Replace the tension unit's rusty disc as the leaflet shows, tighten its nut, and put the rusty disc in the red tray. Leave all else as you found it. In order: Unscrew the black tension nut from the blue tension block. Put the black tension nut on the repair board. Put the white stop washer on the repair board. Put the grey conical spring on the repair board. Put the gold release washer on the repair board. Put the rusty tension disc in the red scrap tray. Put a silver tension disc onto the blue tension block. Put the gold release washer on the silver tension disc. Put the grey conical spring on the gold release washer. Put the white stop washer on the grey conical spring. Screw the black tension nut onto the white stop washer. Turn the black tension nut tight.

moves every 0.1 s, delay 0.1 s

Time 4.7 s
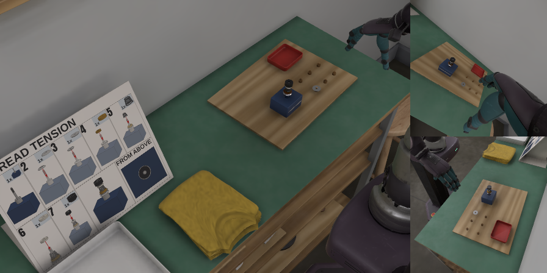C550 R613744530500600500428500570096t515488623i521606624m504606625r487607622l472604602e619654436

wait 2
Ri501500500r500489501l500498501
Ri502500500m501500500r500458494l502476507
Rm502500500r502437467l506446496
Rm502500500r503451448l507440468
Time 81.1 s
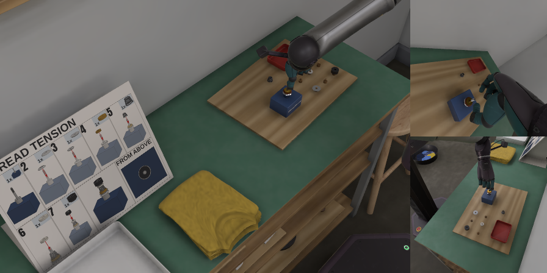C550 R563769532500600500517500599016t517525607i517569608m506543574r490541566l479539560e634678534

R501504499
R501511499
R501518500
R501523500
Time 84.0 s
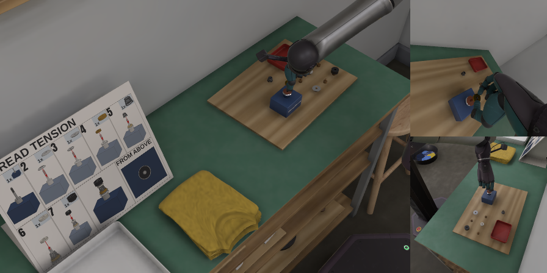C550 R563771532500600500517500599007t518531607i519561609m507544565r490541557l479540553e634680534

R510490517m500501498r499501499l500501499
R518498531e525497504
R525507543e533503506
R529519550
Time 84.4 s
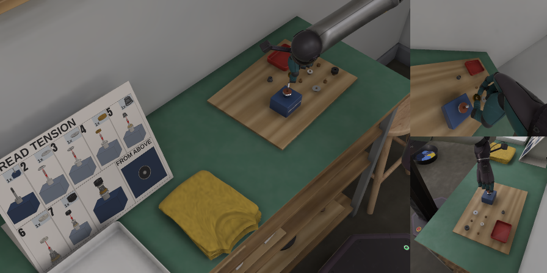C550 R567769538500600500517500599007t518531607i519560609m507545563r490542556l478541551e638676534

R530529551
R525541545
R521548535e513529505
R514546522
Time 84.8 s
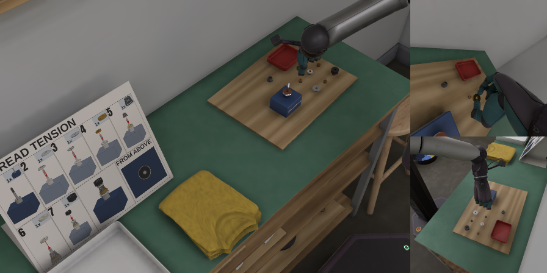C550 R576779554500600499517501599007t518531607i519560609m507545563r490542556l478541551e648680536

R508537512
R504523504
R501511500
hold
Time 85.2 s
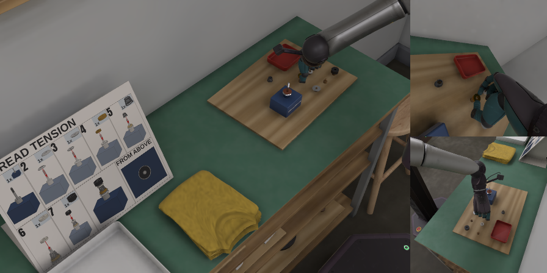C550 R578791559500600500517500599007t518531607i519560609m507545563r490542556l478541551e649688537

hold
hold
R501501499
R502502499
R502504499
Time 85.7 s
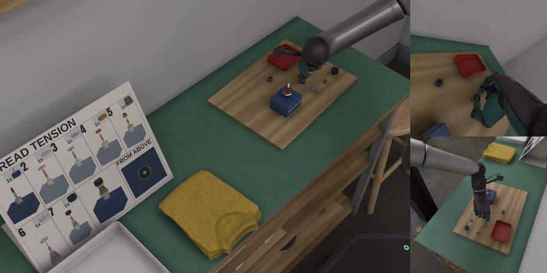C550 R578792559500600500517500599007t518531607i519560609m507545563r490542556l478541551e649689537

R501505500
R501506499
R500506499
R501504499
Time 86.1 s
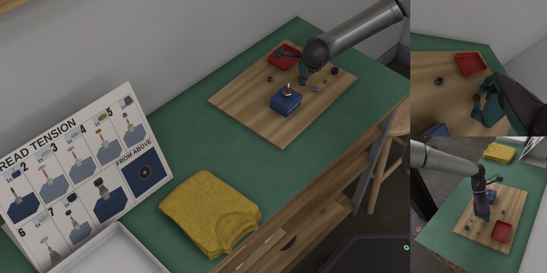C550 R579794559500600500517500599007t518531607i519560609m507545563r490542556l478541551e648690537

hold
R501500500
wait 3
Rt501505497i500494497r500501499l500501500
Rt500502499i500498499r500501500
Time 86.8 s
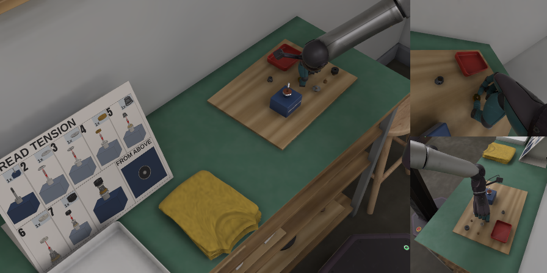C550 R579794559500600500517500599007t518531607i519560609m507545563r490542556l478541551e648691537

Rt500499500i500501500r500499500l500499500
Rt500496500i501503500r500499500l500499500
Rt500494500i500506500
Rt499493500i499510500m500499505r500500503l501500502
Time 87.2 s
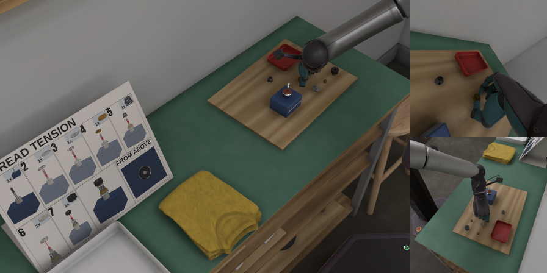C550 R579794559500600500517500599009t518529607i518562609m507545563r490542556l478541551e648691537

Ri499507499m500498507r500499504l501499505
Rt499498499i499504499m500498507r500499507
R500498499m500500506l500500502
R500493499m500501504r500500504l500500502
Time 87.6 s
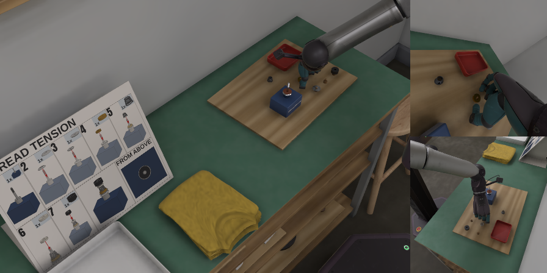C550 R579794559500600500517500599019t517523607i517571608m507542569r490540561l478540556e648691537

R500486499m500501503
R500479498r500500502e506490500
R499473496l501500502e505485499
R495463489e503479498
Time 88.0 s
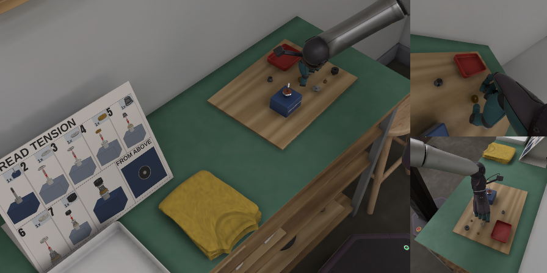C550 R578791559500600500517500599020t517523606i517571608m507543574r490540565l478540557e649688537

R490455480e496473496
R482452467l500499501e490474496
R477457456
R472467448
